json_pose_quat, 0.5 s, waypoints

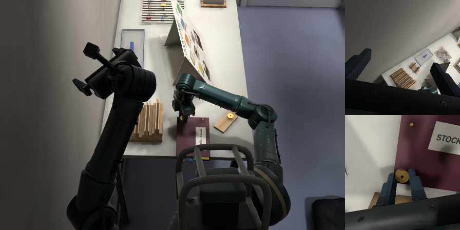R 527 -259 52, 1 1 -100, -98 21 -1, 24. L 411 91 651, 85 4 -52, 16 -97 17, 110. Base. Camera -208 305 1331, 48 -34 -81, -55 -83 1
{"right": {"position": [0.527, -0.259, 0.052], "rotation": [0.005, -0.627, 0.779, -0.001], "gripper": 0.024}, "left": {"position": [0.411, 0.091, 0.651], "rotation": [0.038, 0.866, 0.111, 0.486], "gripper": 0.110}, "base": [0.000, 0.000, 0.000]}

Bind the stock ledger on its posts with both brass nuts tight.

{"right": {"position": [0.526, -0.259, 0.052], "rotation": [0.006, -0.091, 0.996, 0.003], "gripper": 0.001}}
